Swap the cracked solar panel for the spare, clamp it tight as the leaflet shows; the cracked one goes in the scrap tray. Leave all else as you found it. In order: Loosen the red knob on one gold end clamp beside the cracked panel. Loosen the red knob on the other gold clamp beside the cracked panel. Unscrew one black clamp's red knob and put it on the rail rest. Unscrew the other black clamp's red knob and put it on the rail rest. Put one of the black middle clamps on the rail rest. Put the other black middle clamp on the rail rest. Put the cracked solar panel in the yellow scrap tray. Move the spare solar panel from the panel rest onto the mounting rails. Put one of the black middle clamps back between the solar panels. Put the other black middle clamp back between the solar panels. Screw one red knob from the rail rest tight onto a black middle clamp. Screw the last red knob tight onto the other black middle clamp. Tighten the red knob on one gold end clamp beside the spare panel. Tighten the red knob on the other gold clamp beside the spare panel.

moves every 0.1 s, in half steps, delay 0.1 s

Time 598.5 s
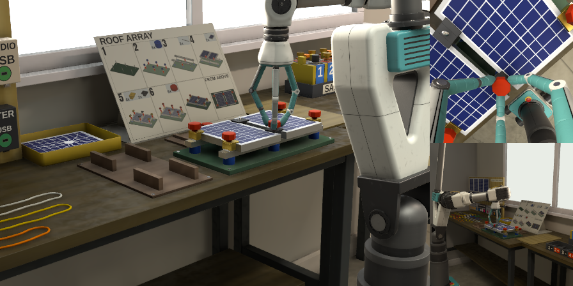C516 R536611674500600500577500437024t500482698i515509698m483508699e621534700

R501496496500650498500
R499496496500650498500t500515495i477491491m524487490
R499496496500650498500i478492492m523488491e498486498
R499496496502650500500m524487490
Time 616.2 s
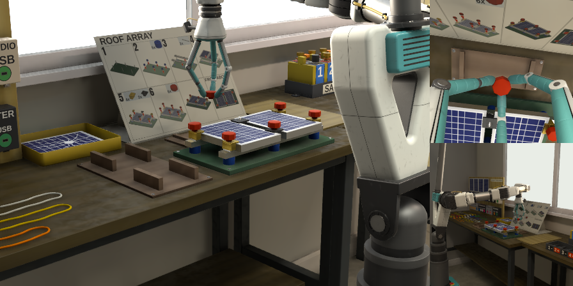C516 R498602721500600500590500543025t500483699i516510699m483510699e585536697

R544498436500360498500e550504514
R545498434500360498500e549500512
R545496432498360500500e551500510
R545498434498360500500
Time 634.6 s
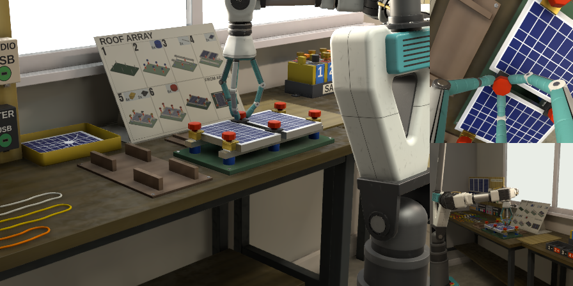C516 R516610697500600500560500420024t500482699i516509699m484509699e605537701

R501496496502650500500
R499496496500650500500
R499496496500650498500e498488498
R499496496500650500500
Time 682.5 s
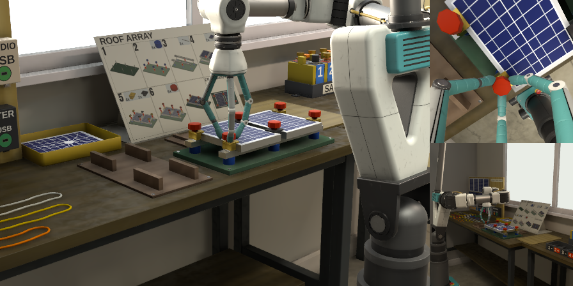C516 R508611649501600500591500458024t500483698i515511699m484510699e581543696

R498494498502586502500t500537482i452470470m547470471
R498494498502614502500t500537483m546470472
R498494498500632502500i451471470m545470472
R498494498500640502500t500536483m545469472e508486501
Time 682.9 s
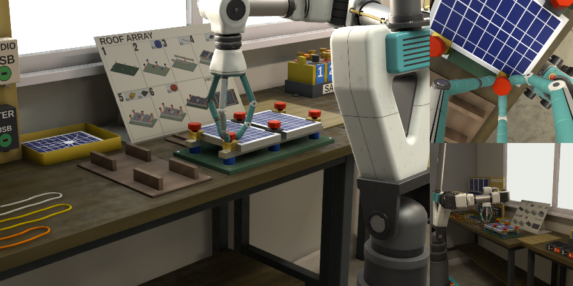C516 R508611649500600501563500422023t500483698i516510699m485511699e581543696

R498494498500644500500
R499492496502644500500
R498492498502644500500t500537483m543469473
R498492498502640500500i448474470m541468474
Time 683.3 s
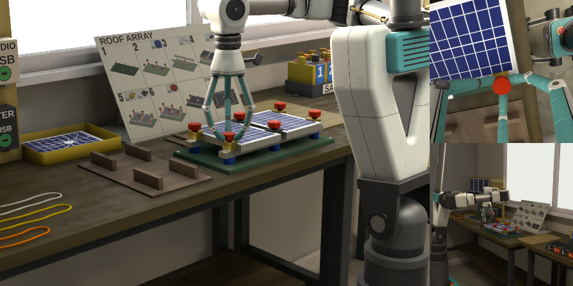C516 R507611649501600500489500401023t500482698i518508699m488511698e582541696

R500492498502624500500i447477470m539466474
R501492496502600500500i446480470m536464474
R501492496502564500500
R501498496500472500500i444482470m534462475
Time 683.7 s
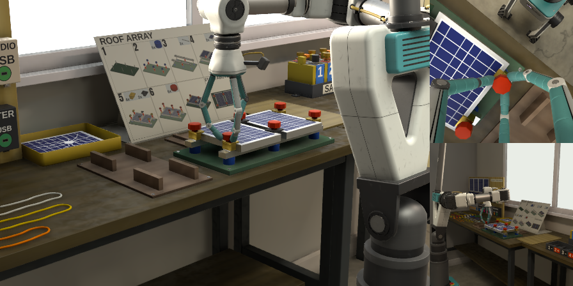C516 R507611649500600500428500430023t500482698i519505699m490513698e582539696

hold
Rt501538483i444483470m534461475
Rt501538483i447479470m537464474
Rt501538483i452473471
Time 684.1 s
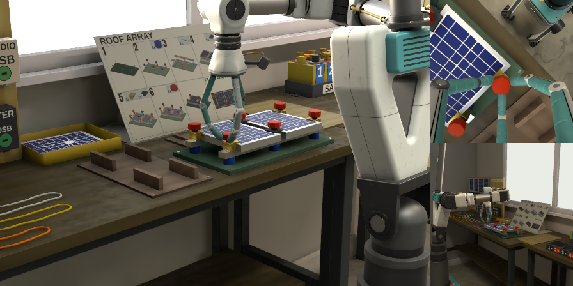C516 R507611648500600500444500417023t500481698i512513699m486509699e582540696

R500496498t500520493i475484489m521482490
R502492498502502500500t500501500i501499500m501500500
Rt500499500i502500500m499501500
Rt500499500i502500500m499501500
Rt500499500i501500500m499500500
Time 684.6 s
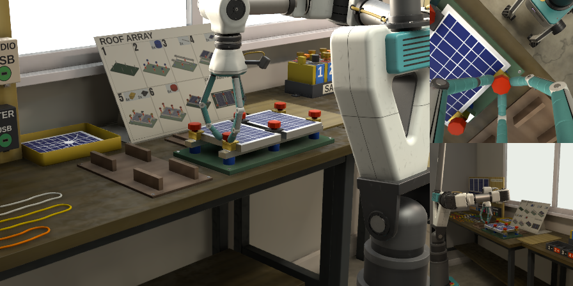C516 R507611649500600500445500417027t500480699i515514699m485511699e582540696

Rt500498500i501500500m499500500
Rt500493500i507502500m493502500
Rt500493501i509501500m492503500
Rt500496501i507500500m494502500
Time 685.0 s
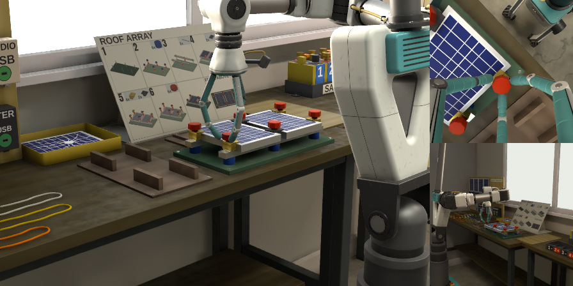C516 R508610649500600500444500417033t500476699i518515700m482512699e582540696

Rt500500501i502499500
Rt500501500
R500500498i499499500
hold
hold
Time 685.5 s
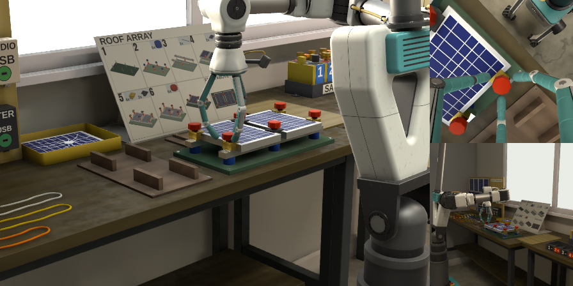C516 R508610649500600500444500417042t500473700i524514700m476514700e582540696

R501484496
R501466496
R501436496
R502414498t500497500i503501500m498501500
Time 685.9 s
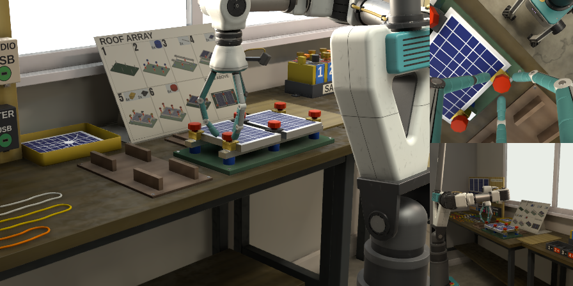C516 R508608649500600500444501417042t500473700i524514700m476514700e582539696

R507400509t500492500i507504500m493504500
R516400525t500492500i508504500m493504500
R530406555i505503500
R544412582
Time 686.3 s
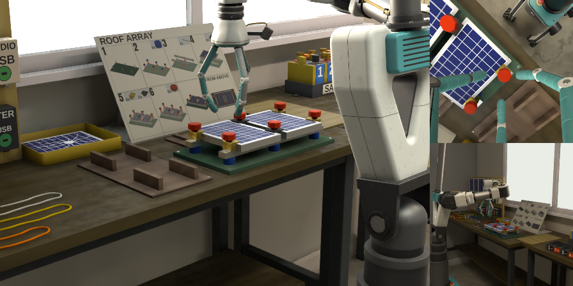C516 R510591652500600501444500417059t500464700i531518700m469518700e586531696

R555422602
R560428608e595480515
R553440593e586472507
R542448571e569462498
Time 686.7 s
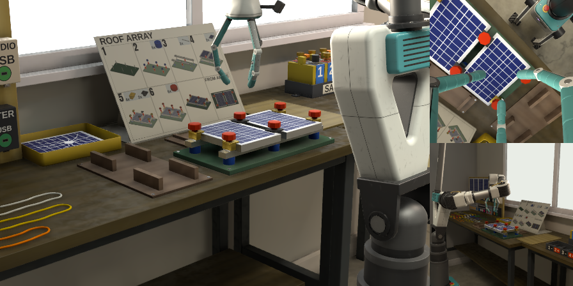C516 R518581667500600500444500417059t500464700i531518700m469518700e596529698

R524456542
R511462518
hold
R498486498
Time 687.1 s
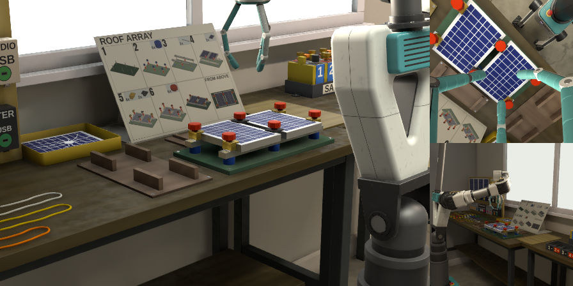C516 R522574675500600500444500417059t500464700i531518700m469518700e605523698

hold
hold
hold
hold
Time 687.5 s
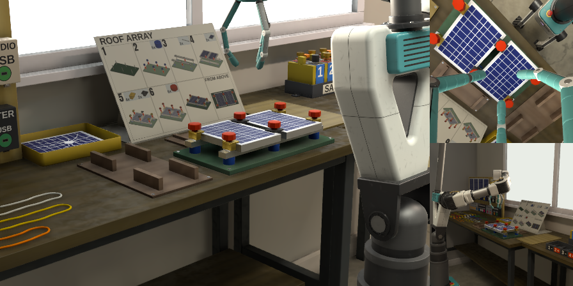C516 R522573675500600500444500417059t500464700i531518700m469518700e604522697

hold
hold
hold
R500498498
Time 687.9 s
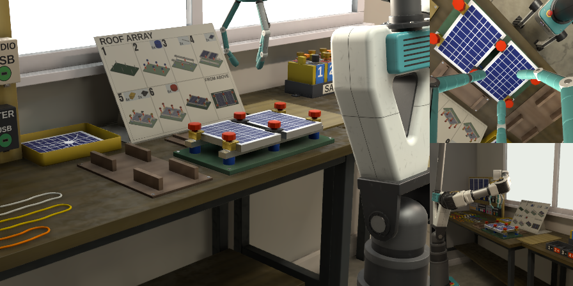C516 R522573675500600501444501417059t500464700i531518700m469518700e604522697

hold
hold
hold
hold
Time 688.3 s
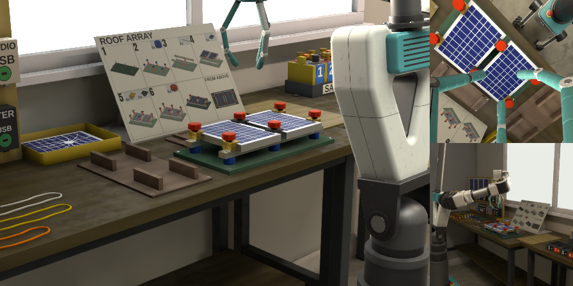C516 R522573675500600501444501417059t500464700i531518700m469518700e604522697

done
